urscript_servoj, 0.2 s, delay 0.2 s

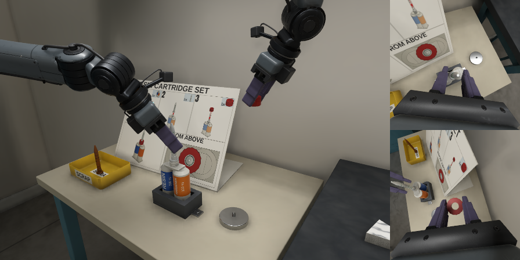R joints 78 26 -109 65 -41 21 -130, 591 -104 1064, 4 50 -86, 100 -8 0, 35. L joints 12 27 -59 102 -12 -55 -135, 410 14 978, 46 -29 -84, -53 -85 0, 34. Torso joints 677. Base. Camera -12 -398 1234, 73 59 -36, 62 -79 -4
servoj([1.3612, 0.4560, -1.9093, 1.1347, -0.7073, 0.3659, -2.2723]) # right
rq_move(160) # right
servoj([0.2177, 0.4679, -1.0285, 1.7779, -0.2013, -0.9613, -2.3568]) # left
rq_move(163) # left
set_torso([0.677])
set_base([0.000, 0.000, 0.0000])

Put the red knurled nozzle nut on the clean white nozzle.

rq_move(255) # right
servoj([0.2105, 0.4806, -1.0223, 1.8069, -0.2109, -0.9762, -2.3484]) # left
set_base([0.000, 0.000, 0.0001])
